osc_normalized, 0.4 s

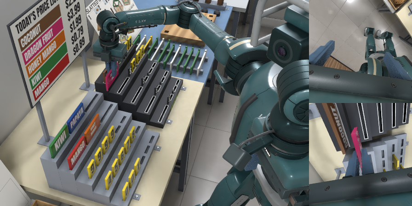R 433 -469 223, 0 -1 -100, -86 51 -1, 7. L 269 318 543, 0 0 -100, 0 -100 0, 110. Base. Camera 516 598 1025, -17 -73 -67, -98 21 1

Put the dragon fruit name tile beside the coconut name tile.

[-0.244, -0.204, -0.203, 0.014, -0.010, 0.015, 1.00, 0.000, 0.000, 0.000, 0.000, 0.000, 0.000, -1.00, 0.000, 0.000, 0.000]
